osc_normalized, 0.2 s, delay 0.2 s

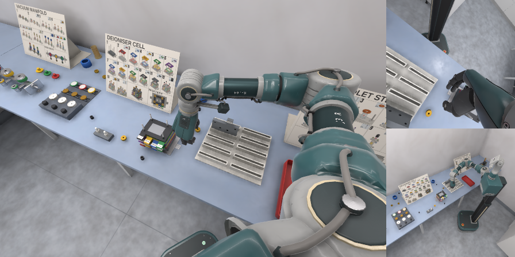R 441 -202 172, 32 -36 -88, -52 71 -48, 29, tips 15 25 125, 24 69 125, 6 69 126, -10 40 66, -21 39 60. Base. Head -27 55. Camera 117 -37 719, 51 -26 -82, -45 -89 0

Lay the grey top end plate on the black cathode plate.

[0.018, -0.277, -0.019, 0.147, 0.132, 0.008, 0.40, 0.000, 0.000, 0.000, 0.000, 0.000, 0.000, 0.000, 0.000, 0.000, 0.000, 0.000, 0.000, 0.000, 0.000, 0.000, 0.000, 0.000, 0.000, 0.000, 0.000]
